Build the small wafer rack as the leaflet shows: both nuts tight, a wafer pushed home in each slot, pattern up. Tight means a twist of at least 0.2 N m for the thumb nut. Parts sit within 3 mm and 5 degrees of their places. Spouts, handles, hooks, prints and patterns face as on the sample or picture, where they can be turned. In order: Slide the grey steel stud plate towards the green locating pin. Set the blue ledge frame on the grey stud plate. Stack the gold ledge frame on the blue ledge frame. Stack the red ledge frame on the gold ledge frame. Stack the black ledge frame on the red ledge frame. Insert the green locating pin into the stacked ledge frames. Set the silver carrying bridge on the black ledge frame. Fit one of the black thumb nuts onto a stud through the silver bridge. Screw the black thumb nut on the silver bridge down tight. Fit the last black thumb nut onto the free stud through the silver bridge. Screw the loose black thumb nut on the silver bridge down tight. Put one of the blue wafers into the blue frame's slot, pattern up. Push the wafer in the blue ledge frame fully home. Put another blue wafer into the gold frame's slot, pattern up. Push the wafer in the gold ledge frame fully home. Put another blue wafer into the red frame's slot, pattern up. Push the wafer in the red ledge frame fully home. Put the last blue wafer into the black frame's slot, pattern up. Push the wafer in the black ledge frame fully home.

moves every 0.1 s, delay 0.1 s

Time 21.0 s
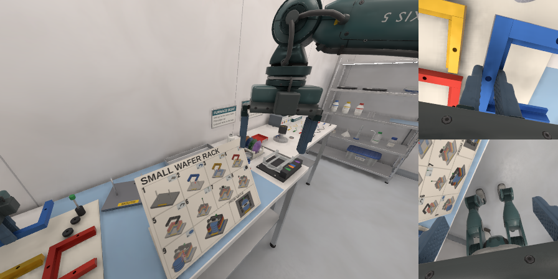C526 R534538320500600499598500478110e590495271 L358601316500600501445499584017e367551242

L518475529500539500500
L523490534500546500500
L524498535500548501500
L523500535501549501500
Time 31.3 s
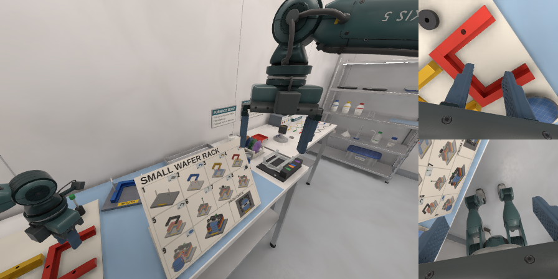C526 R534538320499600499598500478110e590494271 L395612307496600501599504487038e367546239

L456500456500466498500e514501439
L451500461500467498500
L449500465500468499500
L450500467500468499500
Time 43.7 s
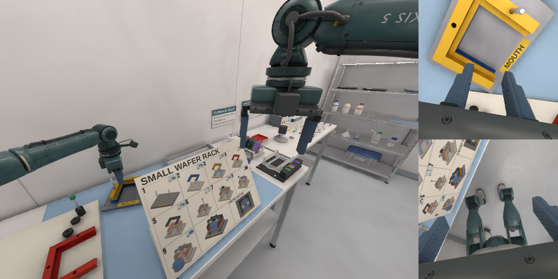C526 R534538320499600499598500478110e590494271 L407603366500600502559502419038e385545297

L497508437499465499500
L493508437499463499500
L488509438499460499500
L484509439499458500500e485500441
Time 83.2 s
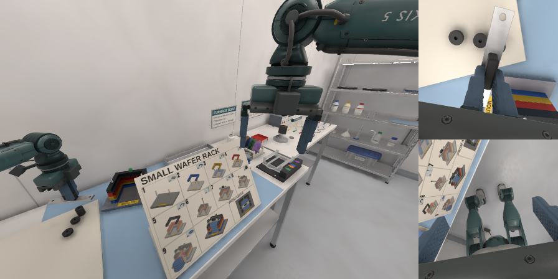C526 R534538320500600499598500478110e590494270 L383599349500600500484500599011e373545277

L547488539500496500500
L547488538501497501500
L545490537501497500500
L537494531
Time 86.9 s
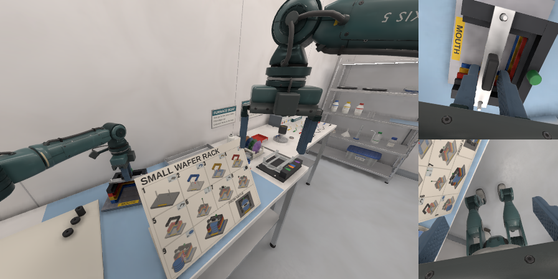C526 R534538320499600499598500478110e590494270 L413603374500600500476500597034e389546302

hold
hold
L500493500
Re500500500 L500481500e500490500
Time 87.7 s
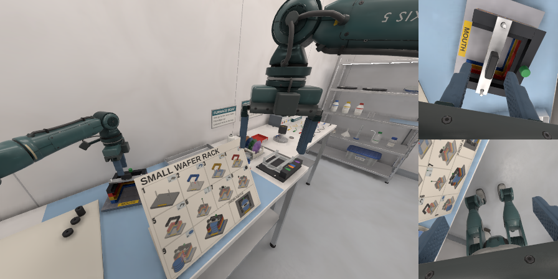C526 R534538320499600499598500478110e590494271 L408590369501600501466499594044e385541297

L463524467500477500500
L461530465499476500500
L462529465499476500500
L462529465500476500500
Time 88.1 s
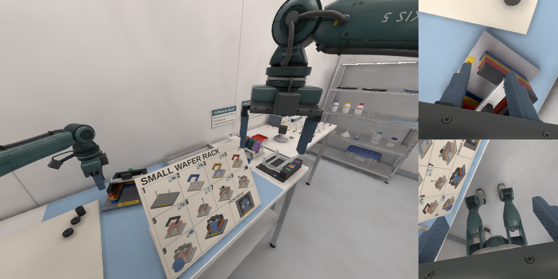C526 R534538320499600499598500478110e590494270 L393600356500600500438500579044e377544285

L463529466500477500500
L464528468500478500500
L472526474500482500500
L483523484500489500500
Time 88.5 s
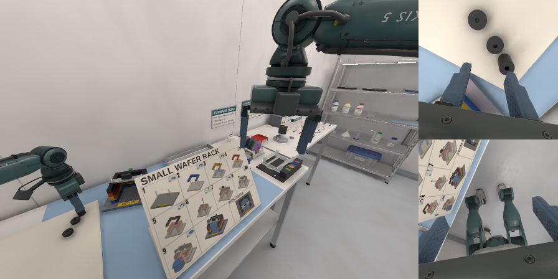C526 R534538320499600499598500478110e590494271 L376614341500600501414500551044e370545267

L492517493500495500500
L497508499
hold
hold
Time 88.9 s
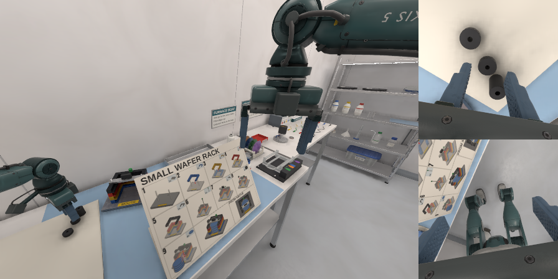C526 R534538320499600499598500478110e590494270 L374618339500600501412500547044e369545266

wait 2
L501500500
L501500501
hold
L500500500
hold
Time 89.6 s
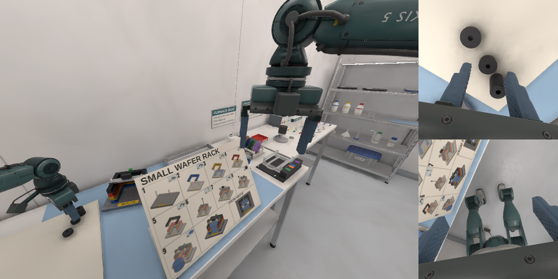C526 R534538320499600499598500478110e590494270 L374618340500600501412500547044e369545267

hold
L500509499
L500518499
L500520499
L500516500
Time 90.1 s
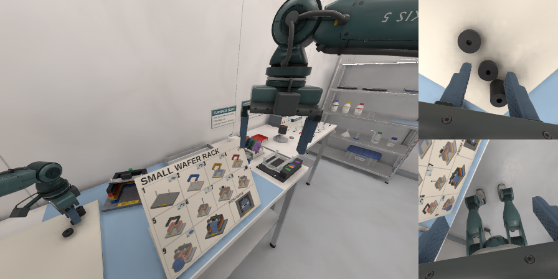C526 R534538320499600499598500478110e590494270 L374624339500600501412500547044e370546268

L500508500
L500502500
hold
L500500500
L500500500500500500460
L500500500500500500460
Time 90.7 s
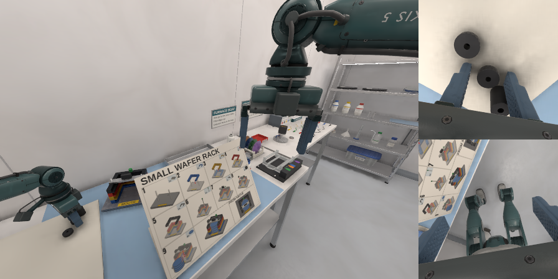C526 R534538320499600499598500478110e590494270 L374626339500600501412500547044e370546268

L500500500500500500460
L500500500500500500467
hold
hold
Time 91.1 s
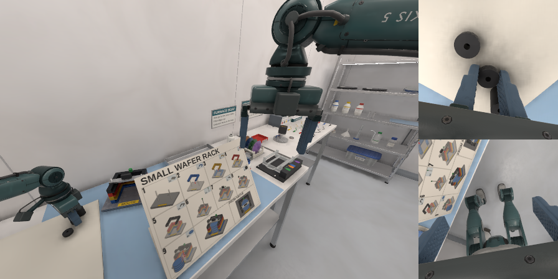C526 R534538320499600499598500478110e590494270 L374626339500600501412500547024e370546268

L500498500
L500485500
L501469500
L503453502
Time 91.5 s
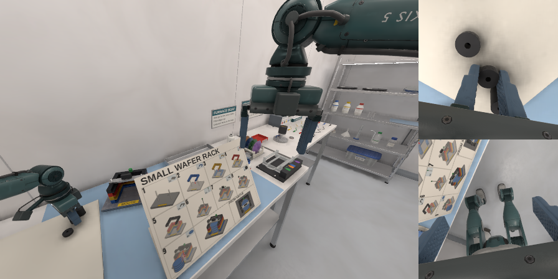C526 R534538320499600499598500478110e590494270 L374624339500600501412500548024e370546268

L508445507499501500500
L523453517499504500500
L539467529499507500500
Re500500500 L548479536500508500500e514498542
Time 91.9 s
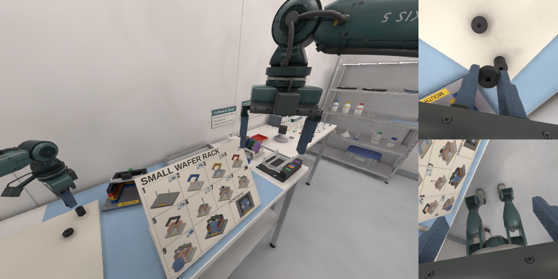C526 R534538320500600499598500478110e590494271 L381601345500600501414500551024e371545273

L551486538500508500500
L551488539500508500500
L552490539500508500500
L551489538501508500500
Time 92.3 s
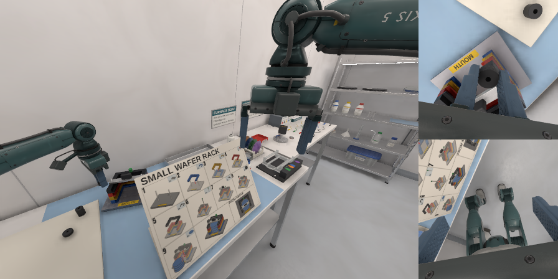C526 R534538320500600499598500478110e590494271 L403595361500600500421500561024e381543293

L549490536501508500500
L541497530500507500500
L529506522500505500500
L514515511e512500510
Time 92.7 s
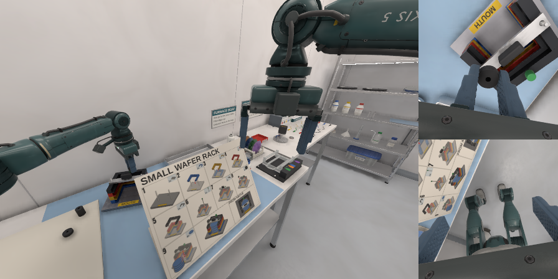C526 R534538320500600499598500478110e589494270 L423592375500600500428500569024e395543307

L504519503e502503502
L501512500
hold
L500500500
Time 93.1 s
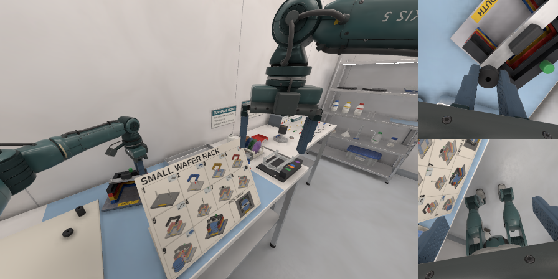C526 R534538320500600499598500478110e590494270 L425598376500600500428500570024e396544308

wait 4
L499500500
hold
hold
hold
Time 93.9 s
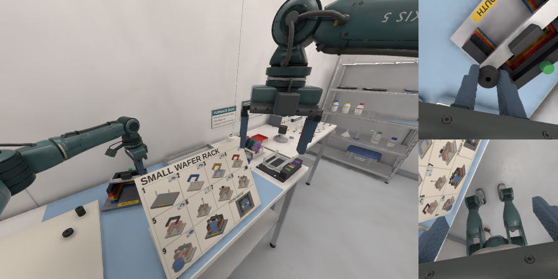C526 R534538320499600499598500478110e590494270 L425598377500600500428500570024e395544308

L500501500500501500500
L501503500
L501505500
L500505500
L500505500
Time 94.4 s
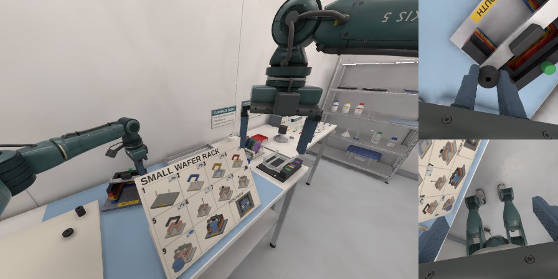C526 R534538320499600499598500478110e590494270 L425599377500600500429500570024e395544308

L500505500
L500505500
L500504500
L500503500
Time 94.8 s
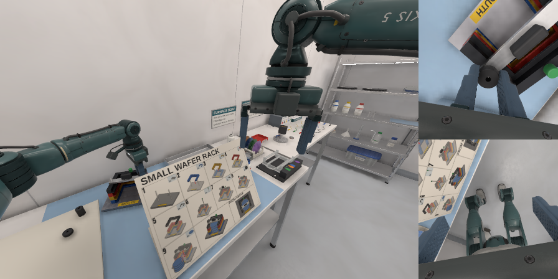C526 R534538320499600499598500478110e590494270 L425602376500600500429500570024e395545308

hold
hold
L500501500500524500500
L500501500500549500500
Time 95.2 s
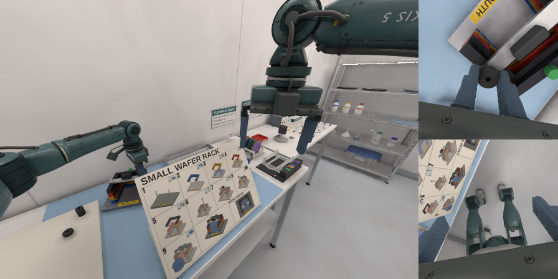C526 R534538320499600499598500478110e590494271 L425602377500600500432500573024e395545308

L500501500500558500500e500499501
L500501500500558500500
L500501500500559500500
L500501500500559500500
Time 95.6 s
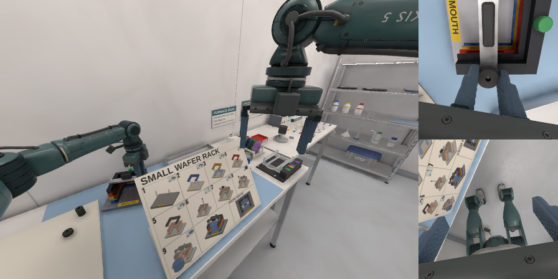C526 R534538320499600499598500478110e590494270 L425602377500600501521499598024e395546308

L500501500500558500500e499497500
L500501500500558500500
L500501500500559500500
L500501500500559500500
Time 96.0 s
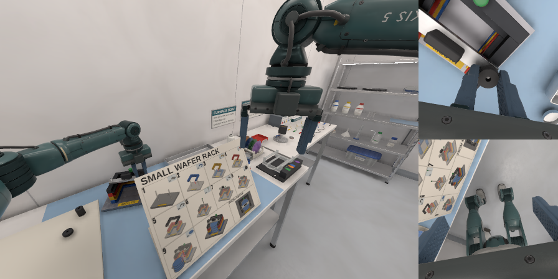C526 R534538320499600499598500478110e590494271 L425602377500600501583500556024e395545308

L500501499500558500500
L500501499500558500500e499498500
L500501499499559500500
L500501499499558500500
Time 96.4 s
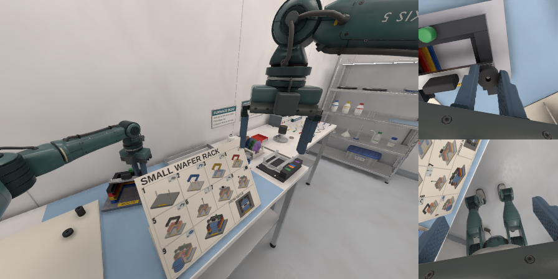C526 R534538320499600499598500478110e590494270 L425602377500600501592500462024e395545307

L500501500500559500500
L500501500500559500500
L500501499500559500500e500498501
L500501500500558500500
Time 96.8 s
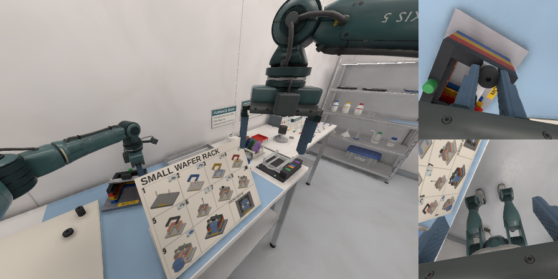C526 R534538320499600499598500478110e590494271 L425602377500600501540501408024e395546307

L500501500500558500500
L500501500500559500500
L500501500500559500500e500498501
L500501500500559500500
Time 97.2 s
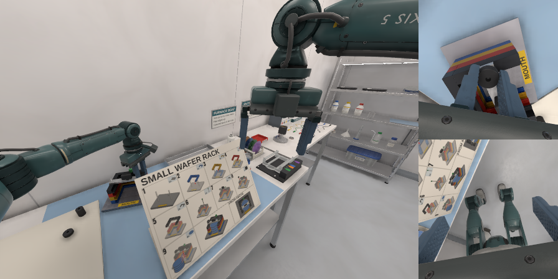C526 R534538320499600499598500478110e590494271 L425603377501600501446501416024e395546308

L500501500500558500500
L500501500500558500500
L500501500500559500500
L500501500500555500500e499497499
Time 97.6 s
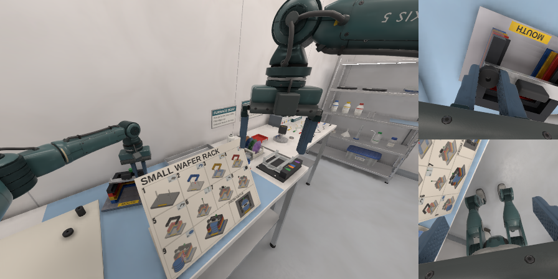C526 R534538320499600499598500478110e590494271 L425602377501600500403501477024e395546308

L500501500500534500500
L500501500500513500500
hold
hold
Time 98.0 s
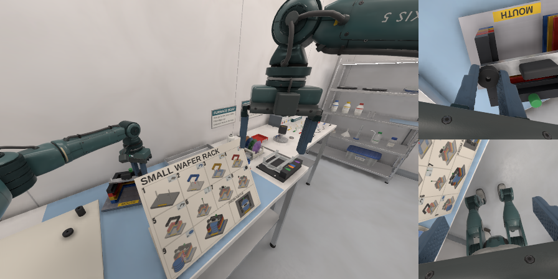C526 R534538320499600499598500478110e590494271 L425602377501600500402500519024e395545308

L500501500500475500510
L500501500500450500508
L500501500500441500500
L500499500500441500500e500499501
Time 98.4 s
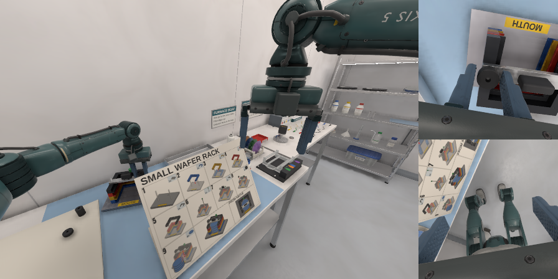C526 R534538320499600499598500478110e590494270 L425603376501600500408501462032e395546307

L500499500500441500500
L500499500500441500500
L500500500500441500500e500499501
L500500500500442500500
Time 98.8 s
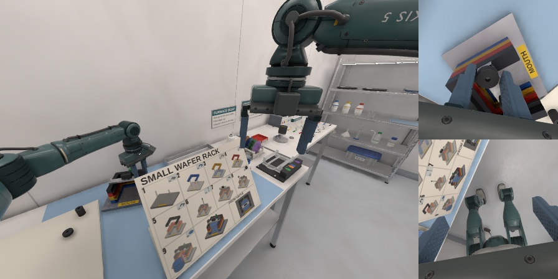C526 R534538320499600499598500478110e590494270 L425602376501600501470501405032e395546307

L500500500500442500500
L500500500500442500500
L500500500500441500500e500497501
L500500500500441500500
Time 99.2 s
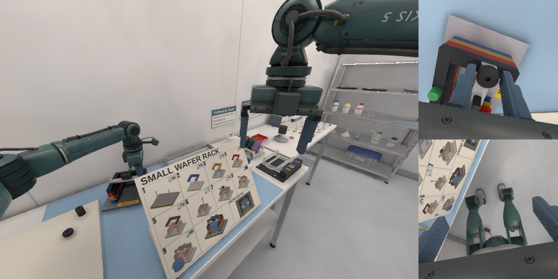C526 R534538320499600499598500478110e590494270 L425603376500600501554501416032e395546307

L500500500500441500500
L500500500499442500500
L500500500500441500500e501500502
L500500500500442500500
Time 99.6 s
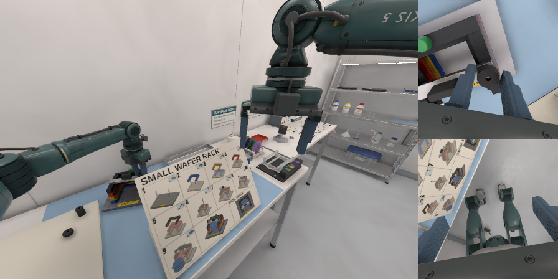C526 R534538320500600499598500478110e590494270 L425603376500600501599500488032e395546307

L500500500500442500500
L500501500500441500500e500499500
L500500500500441500500
L500499500500441500500
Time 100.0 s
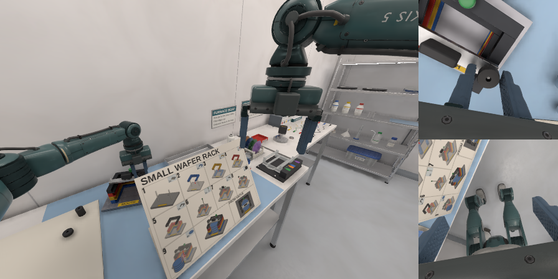C526 R534538320500600499598500478110e590494270 L425603376500600500573500569032e395546308

L500501500500442500500e499499499
L500500500500441500500
L500499500500441500500
L500500500501441500500
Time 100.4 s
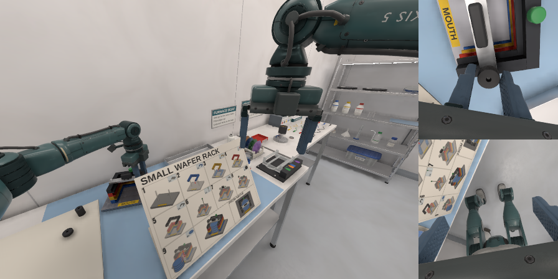C526 R534538320499600499598500478110e590494270 L425602376500600500493500600032e395546308

L500501500500442500500e499499499
L500500500500446500500
L500499501500466500500
L500500500500487500500
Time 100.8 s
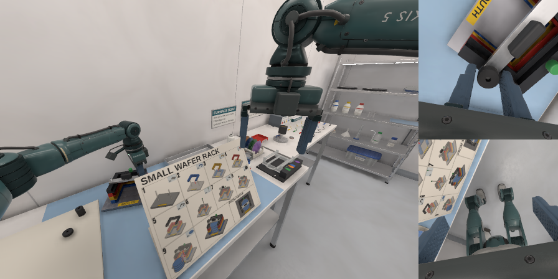C526 R534538320499600499598500478110e590494270 L425602376500600500431500573032e395545308

hold
hold
L500500500500525500468
L500500500500549500500e499498499
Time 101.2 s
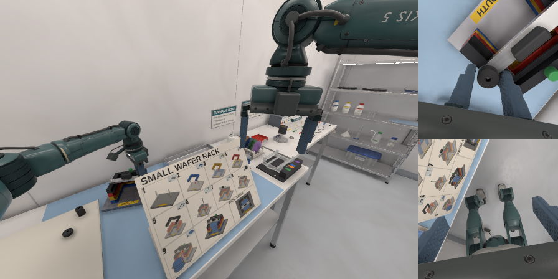C526 R534538320499600499598500478110e590494270 L425602376500600500430500572032e395546308

L500500500500558500500
L500500500500559500500
L500500500500559500500
L500500500500559500500e499498499
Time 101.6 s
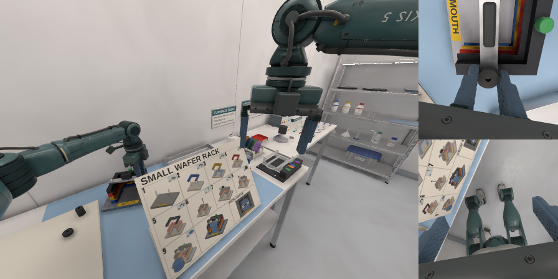C526 R534538320499600499598500478110e590494270 L425602377500600501520499598025e395546307

L500500500500558500500
L500500500500559500500
L500500500500559500500
L500500500500559500500e499498499
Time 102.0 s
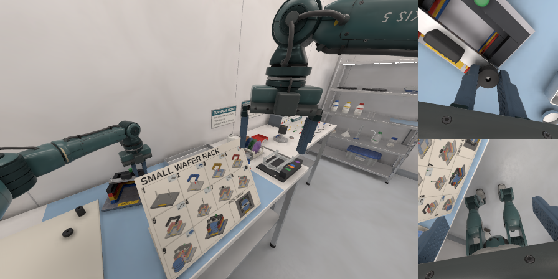C526 R534538320499600499598500478110e590494270 L425602377500600501588499547025e395546307

L500500499500558500500
L500500499500559500500
L500500499500559500500
L500500499500559500500e499497500
